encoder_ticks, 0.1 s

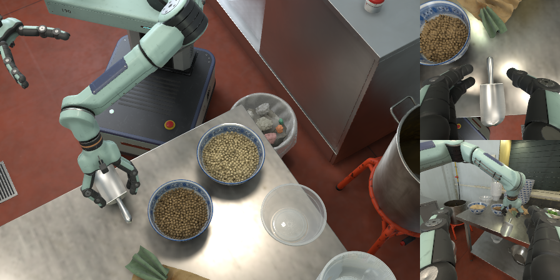R joints 22 27 2 134 58 80 -97, 492 -87 294, 31 95 -7, 95 -31 -3, 152, tips 0 -92 177, 15 90 178, -15 90 178. L joints 9 60 33 83 114 -80 39, 763 199 106, 35 35 -87, 71 -71 0, 69, tips 0 47 177, 15 -45 178, -15 -45 178. Torso joints 533. Camera 1273 612 1547, -45 -12 -88, -26 97 0
2298,2355,2071,3572,2712,2957,944,152,0,-92,177,15,90,178,-15,90,178,2148,2729,2424,2991,3341,1140,2489,69,0,47,177,15,-45,178,-15,-45,178,533

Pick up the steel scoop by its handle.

2298,2355,2071,3572,2712,2956,944,152,0,-92,177,15,90,178,-15,90,178,2153,2744,2418,2977,3327,1151,2482,60,0,42,177,15,-40,178,-15,-40,178,533
